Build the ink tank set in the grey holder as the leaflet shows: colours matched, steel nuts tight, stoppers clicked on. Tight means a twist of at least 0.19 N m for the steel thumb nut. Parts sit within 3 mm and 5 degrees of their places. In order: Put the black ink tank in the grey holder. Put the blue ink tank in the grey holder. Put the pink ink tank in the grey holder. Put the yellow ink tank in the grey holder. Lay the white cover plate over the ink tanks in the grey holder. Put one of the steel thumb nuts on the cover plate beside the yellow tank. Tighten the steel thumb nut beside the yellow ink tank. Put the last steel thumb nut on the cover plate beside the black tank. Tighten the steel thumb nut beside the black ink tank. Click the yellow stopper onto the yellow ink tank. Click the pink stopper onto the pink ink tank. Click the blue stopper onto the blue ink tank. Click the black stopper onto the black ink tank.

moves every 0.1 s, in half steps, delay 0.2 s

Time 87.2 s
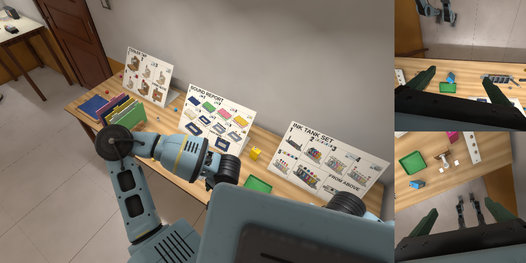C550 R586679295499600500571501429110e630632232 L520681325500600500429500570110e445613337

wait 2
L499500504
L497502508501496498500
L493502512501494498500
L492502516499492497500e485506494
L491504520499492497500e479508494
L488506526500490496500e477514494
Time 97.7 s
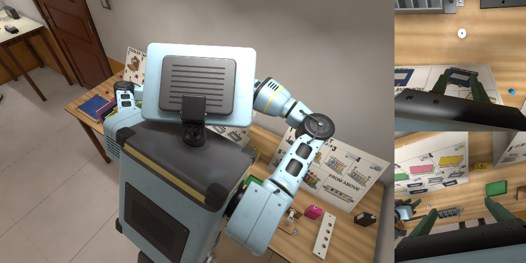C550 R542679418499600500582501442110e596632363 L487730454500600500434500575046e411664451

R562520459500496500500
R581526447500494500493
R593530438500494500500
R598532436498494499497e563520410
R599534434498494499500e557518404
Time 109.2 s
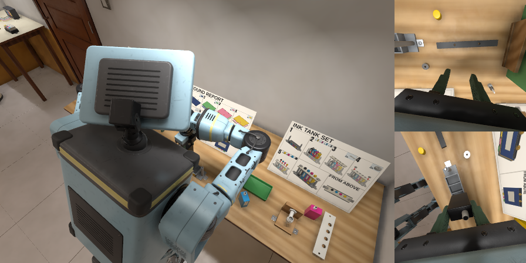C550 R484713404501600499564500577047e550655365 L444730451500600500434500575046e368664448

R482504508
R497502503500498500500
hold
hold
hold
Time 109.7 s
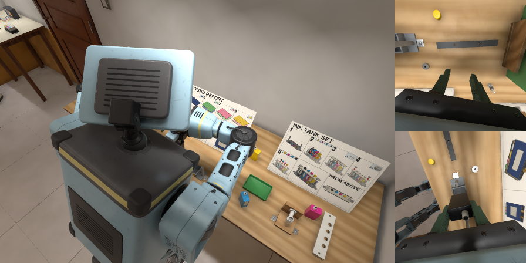C550 R475716408500600500558500581047e542657370 L444730451500600500434500575046e368664448

R497514497500498500500
R495532496
R495552496
R498562499
R500558500
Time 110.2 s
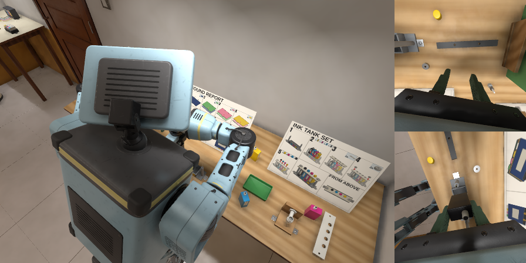C550 R474720408500600500557500582047e541658370 L444730451500600500434500575046e368664448

R500542500
R500522500
hold
hold
hold
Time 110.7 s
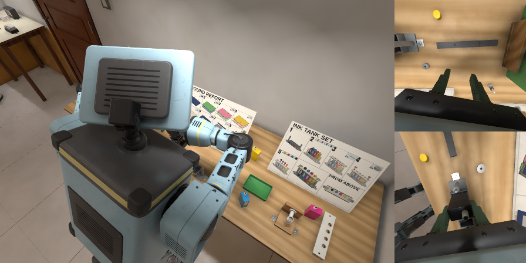C550 R474732408500600500558500582047e540666370 L444730451500600500434500575046e368664448

R500504500
R500508500498500499500
R500510500
R500510500
R500512500
R500512500
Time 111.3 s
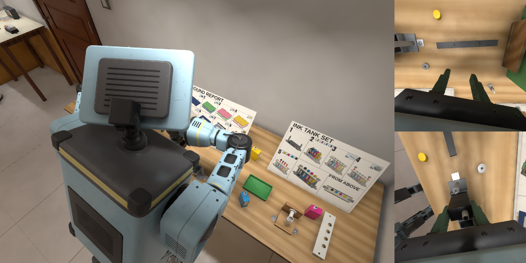C550 R474733408500600499558501582047e540666370 L444730451500600500434500575046e368664448

R500510500
R500510500
R500512500e497498501
R500512500
R500510500
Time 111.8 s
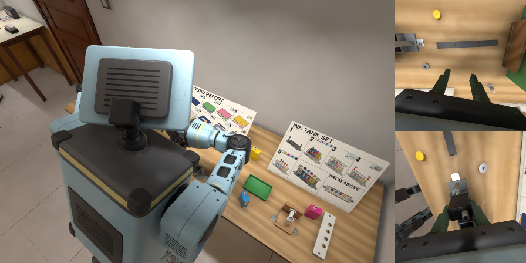C550 R474737408500600499558501582047e539668370 L444730451500600500434500575046e368664448

R500512500
R500512500
R500510500
R500510500
R500512500
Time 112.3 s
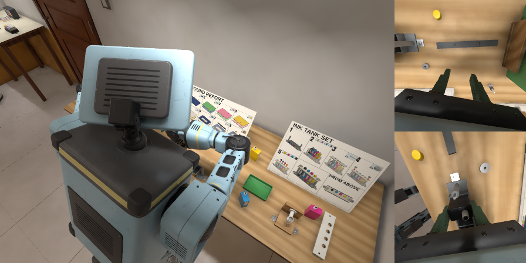C550 R474740408500600499558500582047e539669369 L444730451500600500434500575046e368664448

R500500500
hold
hold
hold
hold
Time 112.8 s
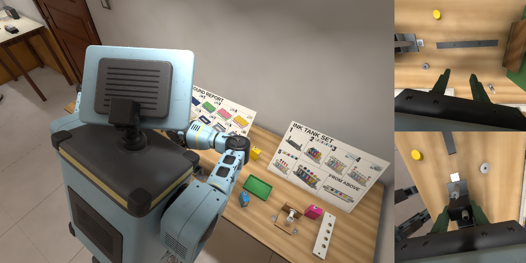C550 R474740408500600499558500582047e539669369 L444730451500600500434500575046e368664448

hold
R500500500500500500515
R501500498500500500513
hold
R500500500
R500496500
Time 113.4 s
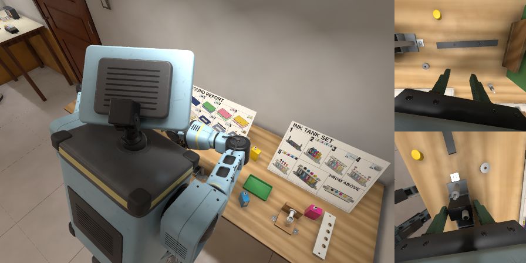C550 R474740408500600499558500582060e539669369 L444730451500600500434500575046e368664448

R500478500
R503456499500498500500
R520444486500494500500
R544444467500488500505
R571464447500480500500
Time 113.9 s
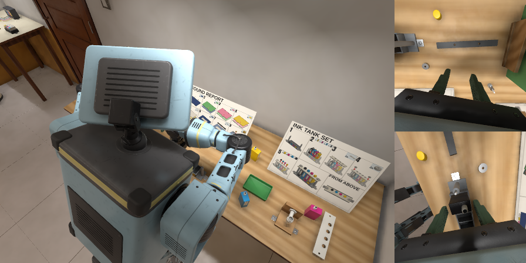C550 R475733407500600499557500582060e540667369 L444730451500600500434500575046e368664448

R590488435500474500500e586478436
R597500427498472499500e588480422
R597500427498472499500
R597500427497472501500
R597500427497472501504
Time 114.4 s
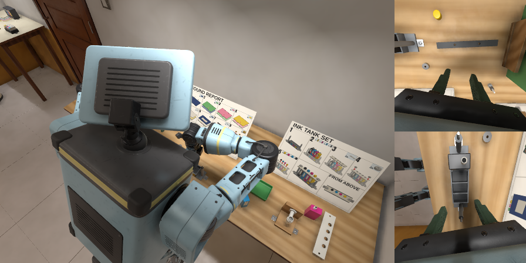C550 R496727392501600500538500592065e559660356 L444730451500600500434500575046e368664448

R597500427500472500500
R597500427500472500500e552478381
R597500427498472499500
R597500427498472499500
R597500427498472499500
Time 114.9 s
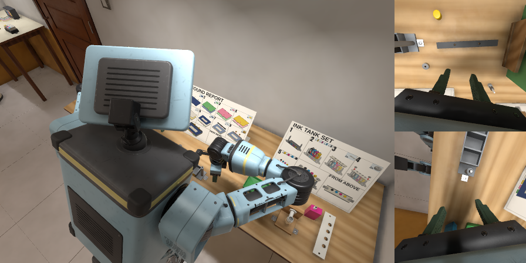C550 R523727373500600500513500599069e578656326 L444730451500600500434500575046e368664448

R596500429500472500500
R586500436500474500500
R574500444498478499500
R555500461498484499500
R538500473500488500500
